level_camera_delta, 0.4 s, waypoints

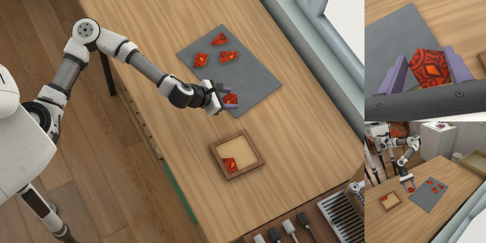R 146 1641 891, 75 60 28, 34 1 -94, 56. Camera 1716, -1 90 44, 100 1 0

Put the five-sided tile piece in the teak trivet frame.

R488499448500552500492
